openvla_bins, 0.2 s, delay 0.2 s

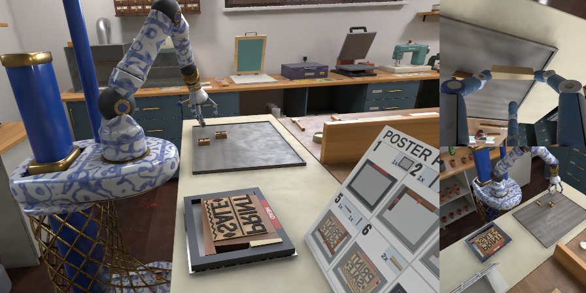R -67 -132 1321, 29 85 45, 16 -50 85, 76, tips 0 -48 147, 41 24 146, -37 22 146. Base. Camera 452, -4 -92 -39

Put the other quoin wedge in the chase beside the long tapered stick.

127 139 93 136 163 154 110 128 128 128 128 128 128 128 128 128 128 128 128
